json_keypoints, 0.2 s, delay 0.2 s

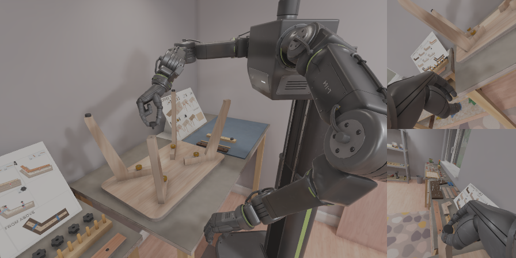R 481 146 384, -14 42 -90, 94 33 1, 8, tips 14 24 104, 13 52 105, 6 38 53, -9 36 47, -18 35 43. L 301 283 61, 19 -5 -98, -93 29 -20, 13, tips 13 -27 104, 17 -52 106, 3 -52 105, -11 -52 102, -23 -54 92. Base. Camera 394 726 605, -6 -92 -39, -100 7 -1
{"right": {"points": [497.7, 95.8, 491.6, 468.0, 141.4, 383.7, 494.7, 150.7, 384.0], "thumb": [14.0, 23.9, 104.0], "index": [13.4, 52.0, 105.3], "middle": [5.7, 37.6, 52.7], "ring": [-8.7, 36.4, 47.3], "little": [-18.4, 35.1, 42.8]}, "left": {"points": [277.7, 288.3, 178.9, 285.7, 287.3, 58.0, 316.3, 277.7, 64.5], "thumb": [12.8, -26.7, 104.4], "index": [17.4, -52.3, 105.5], "middle": [3.0, -51.7, 105.1], "ring": [-10.8, -52.4, 102.5], "little": [-22.8, -54.0, 92.0]}, "base": [0.0, 0.0, 0.000]}

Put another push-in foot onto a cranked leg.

{"right": {"points": [499.2, 95.7, 483.1, 473.2, 141.8, 375.0, 492.1, 148.4, 375.1], "thumb": [14.0, 28.9, 103.0], "index": [13.4, 47.0, 104.3], "middle": [5.7, 37.6, 54.2], "ring": [-8.6, 35.2, 49.3], "little": [-17.4, 34.2, 44.9]}, "left": {"points": [277.8, 288.8, 178.8, 285.8, 287.8, 57.9, 316.4, 278.2, 64.5], "index": [17.4, -51.9, 105.8], "middle": [3.1, -51.9, 105.9], "little": [-22.8, -53.9, 92.0]}, "base": [-0.1, -0.1, 0.000]}
